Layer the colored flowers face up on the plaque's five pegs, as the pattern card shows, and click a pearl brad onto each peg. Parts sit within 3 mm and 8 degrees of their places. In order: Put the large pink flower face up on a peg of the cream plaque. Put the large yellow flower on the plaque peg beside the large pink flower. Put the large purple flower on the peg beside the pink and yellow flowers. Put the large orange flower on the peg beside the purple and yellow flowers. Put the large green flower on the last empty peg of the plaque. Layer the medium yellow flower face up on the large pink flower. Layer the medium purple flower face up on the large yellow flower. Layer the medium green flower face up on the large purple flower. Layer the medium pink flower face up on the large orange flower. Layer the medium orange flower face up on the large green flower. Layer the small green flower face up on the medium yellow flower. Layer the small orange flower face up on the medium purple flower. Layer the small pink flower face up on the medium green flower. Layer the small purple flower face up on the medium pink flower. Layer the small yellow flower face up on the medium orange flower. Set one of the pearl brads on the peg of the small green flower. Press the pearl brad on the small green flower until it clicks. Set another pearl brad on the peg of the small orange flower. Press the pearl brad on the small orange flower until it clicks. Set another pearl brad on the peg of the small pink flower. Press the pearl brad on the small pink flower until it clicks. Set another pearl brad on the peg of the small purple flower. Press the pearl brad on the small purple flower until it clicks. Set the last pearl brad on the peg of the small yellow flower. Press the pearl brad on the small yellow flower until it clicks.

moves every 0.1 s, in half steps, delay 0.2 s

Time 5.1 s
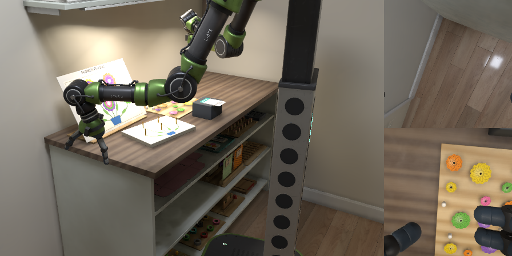C522 R501627793500600500465500406048t500467630i512532631m488532631e542590706 L410661575473594520593531479126t500575645i512426647m488426647e495593565

R502554497e497554500 L501552498e497552500
R501550498e497554500 L501552498e497552500
R501550498e497552500 L501552498e497552500
R501550498e499552502 L503552500e497552500
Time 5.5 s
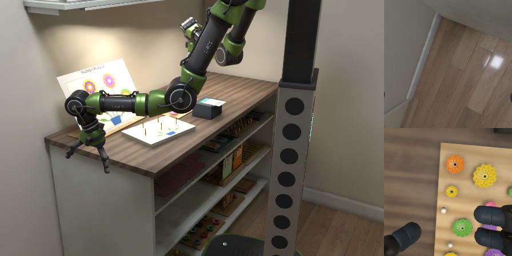C522 R501636793500600500465500406048t500467630i512532631m488532631e542599706 L410669575473594520593531479126t500575645i512426647m488426647e495602565

R501552498e499552502 L503552500e497552500
R501550498e499552502 L504550498e497552500
R501550498e499552502 L501550498e497552500
R501550498e499552502 L501552498e496552499
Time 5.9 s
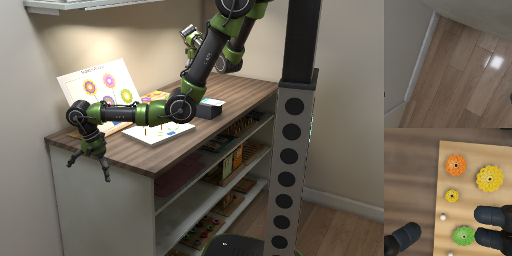C522 R501645793500600500465500406048t500467630i512532631m488532631e542608706 L410678575473594520593531479126t500575645i512426647m488426647e495611565

R501550498e499552502 L501552498e496552499
R501548498e499552502 L501550498e497552500
R501542498e498552503 L501542498e497552500
R501532498e498544503 L501532498e497546500
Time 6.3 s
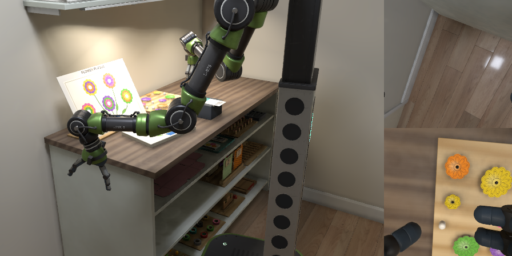C522 R501653793500600500465500406048t500467630i512532631m488532631e542617706 L410687575473594520593531479126t500575645i512426647m488426647e495619565

L501518498e497530500
hold
hold
hold
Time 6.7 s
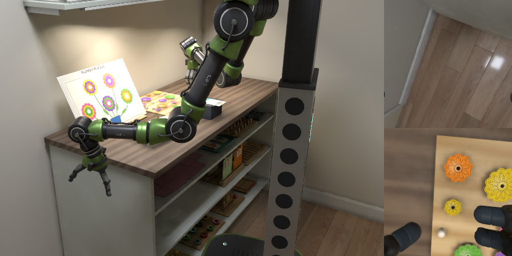C522 R501657793500600500465500406048t500467630i512532631m488532631e542623707 L410691575473594520593531479126t500575645i512426647m488426647e495626565

hold
B498498505
B494493515
B488486528
B482479540
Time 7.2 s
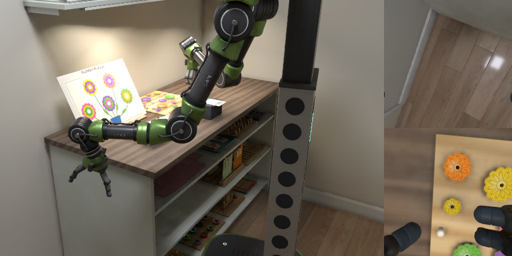C522 R499657792500600500467500406048t500467630i512532631m488532631e541622707 L412691573473594520593531480126t500575645i512426647m488426647e497626564

B477473551
B474467561
B471463569
B469460575
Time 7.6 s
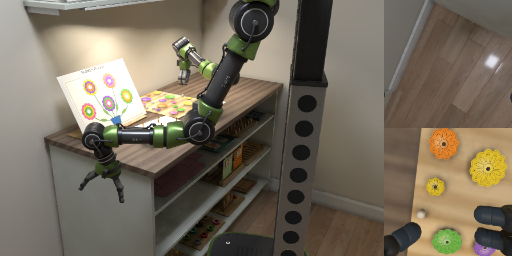C522 R486657788500600500480500402048t500467630i512532631m488532631e540623710 L430691559470594516595531493126t500575645i512426647m488426647e515626562

B468459579
R503500500 B467457581
B467457581
R503500501 B468458578
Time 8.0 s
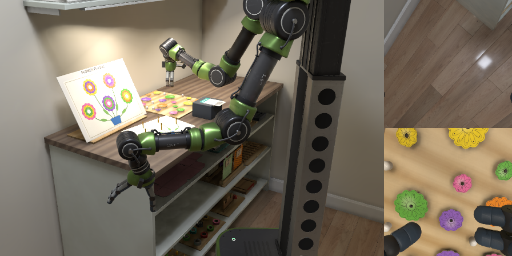C522 R466657778500600500502500400048t500467630i512532631m488532631e535622713 L462691543467594509594531514126t500575645i512426647m488426647e544626565

B470461574
B472465567
B476470559
B480475549
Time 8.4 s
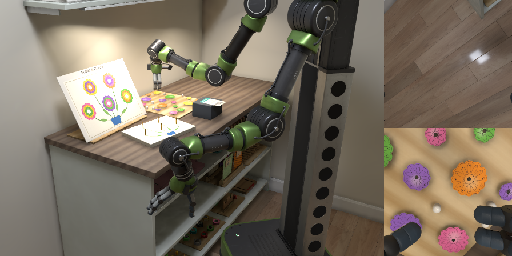C522 R449658765500600500523500403048t500467630i512532631m488532631e531622716 L495691534466594502589531534126t500575645i512426647m488426647e571626573

B484481537
B489488525
B495494512
hold
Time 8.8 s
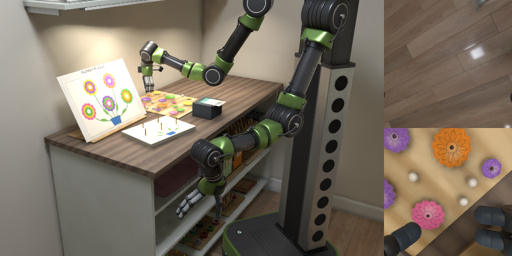C522 R441658757500600500534500406048t500467630i512532631m488532631e528622717 L513691532466594498584531544126t500575645i512426647m488426647e584626579

hold
hold
hold
hold
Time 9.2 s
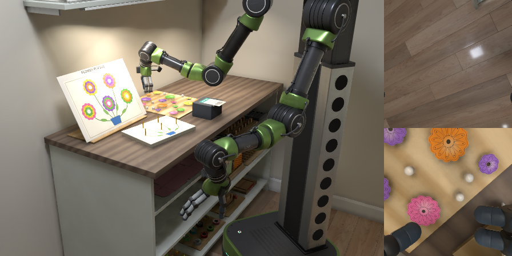C522 R440658756500600500535500406048t500467630i512532631m488532631e528622717 L514691532466594498584531544126t500575645i512426647m488426647e585626580

R494494524500488500500
R483490541500476500500
R481488540500476500500
hold
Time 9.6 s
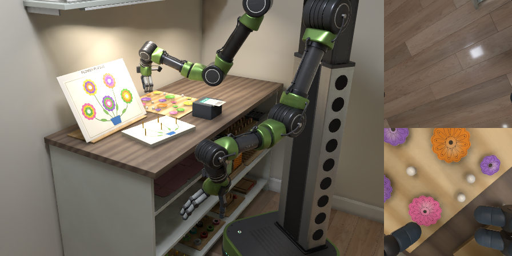C522 R439657759500600500540500408048t500467630i512532631m488532631e527622719 L514691532466594498584531544126t500575645i512426647m488426647e585626580

R498496509
R502498501
hold
hold
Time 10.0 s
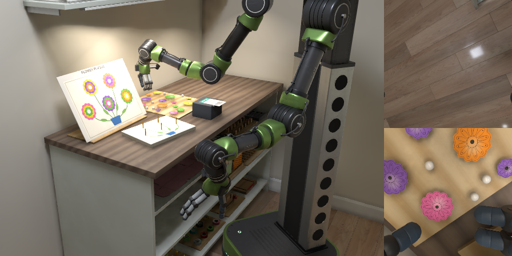C522 R438656762500600500545500411048t500467630i512532631m488532631e526621720 L514691532466594497584531544126t500575645i512426647m488426647e585626580

hold
hold
R501498498
hold
R501498498
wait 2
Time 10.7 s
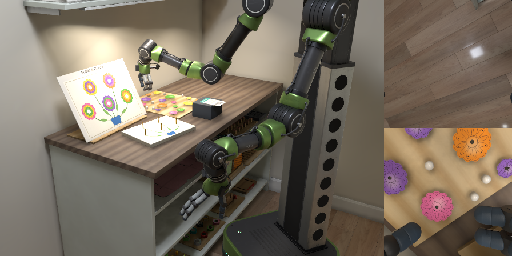C522 R438656762500600500545500411048t500467630i512532631m488532631e526621720 L514691532466594498584531544126t500575645i512426647m488426647e585626580

B497500497
B491500491
B486500486
B488500489
hold
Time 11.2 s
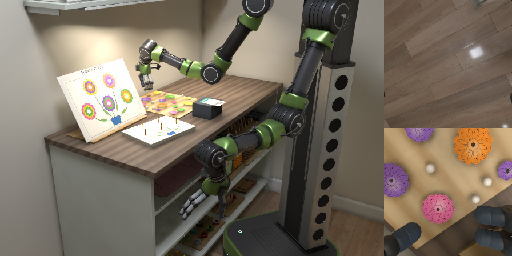C522 R441657765500600500544500410048t500467630i512532631m488532631e530621723 L513692534467594498585531543126t500575645i512426647m488426647e586626582

L499500498
hold
hold
hold
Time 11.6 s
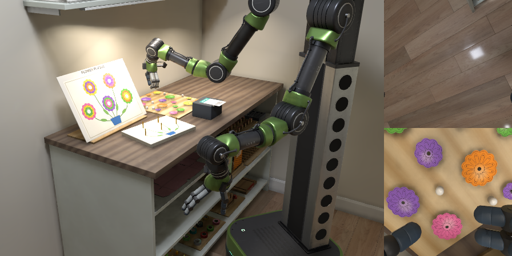C522 R445656769500600500543500410048t500467630i512532631m488532631e531621724 L515691537466594498585531542126t500575645i512426647m488426647e586625582

hold
hold
hold
hold
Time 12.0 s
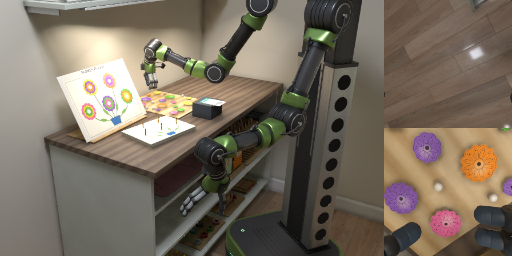C522 R445656768500600500543500410048t500467630i512532631m488532631e531621724 L514691537466594498585531542126t500575645i512426647m488426647e586626582

R470508483500488500500
R444518472500478500500
R425528463500468500500
R428532464500468500500
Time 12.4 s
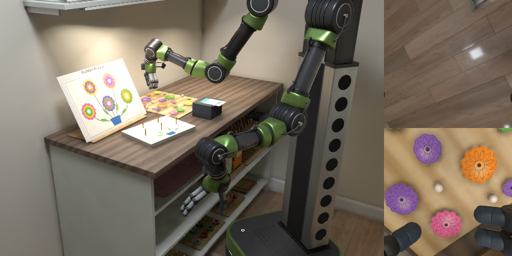C522 R443657767500600500545500411048t500467630i512532631m488532631e529620724 L514691536466594499585531542126t500575645i512426647m488426647e586626582

R451524474501476502500
R475512486
hold
hold
